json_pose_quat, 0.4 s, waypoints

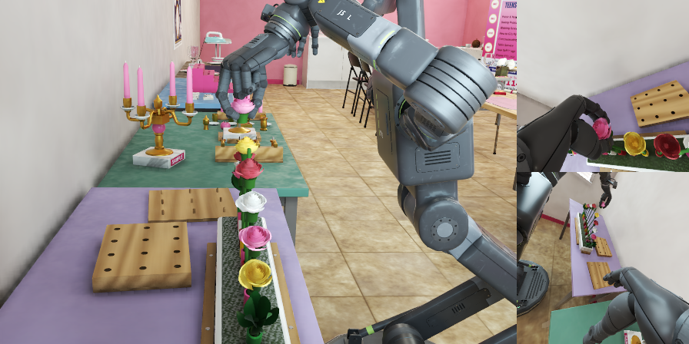R 290 -329 397, 0 0 -100, 50 86 0, 96, tips 15 -12 123, 21 106 124, 4 106 125, -13 107 122, -28 104 102. L 440 367 339, 5 2 -100, -87 -48 -5, 20, tips 15 -26 124, 24 -62 126, 7 -60 125, -10 -42 58, -22 -41 53. Base. Camera 385 1259 501, 2 -96 -29, -100 -3 3
{"right": {"position": [0.290, -0.329, 0.397], "rotation": [0.000, 0.261, 0.965, 0.000], "gripper": 0.096, "thumb": [0.015, -0.012, 0.123], "index": [0.021, 0.106, 0.124], "middle": [0.004, 0.106, 0.125], "ring": [-0.013, 0.107, 0.122], "little": [-0.028, 0.104, 0.102]}, "left": {"position": [0.440, 0.367, 0.339], "rotation": [0.020, -0.861, 0.507, -0.015], "gripper": 0.020, "thumb": [0.015, -0.026, 0.124], "index": [0.024, -0.062, 0.126], "middle": [0.007, -0.060, 0.125], "ring": [-0.010, -0.042, 0.058], "little": [-0.022, -0.041, 0.053]}, "base": [0.000, 0.000, 0.000]}

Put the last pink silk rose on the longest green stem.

{"right": {"position": [0.290, -0.328, 0.397], "rotation": [0.000, 0.261, 0.965, -0.001]}, "left": {"position": [0.421, 0.408, 0.325], "rotation": [0.021, -0.848, 0.529, -0.016], "gripper": 0.005, "thumb": [0.015, -0.030, 0.124], "index": [0.023, -0.058, 0.125], "middle": [0.006, -0.058, 0.125], "little": [-0.021, -0.041, 0.053]}}
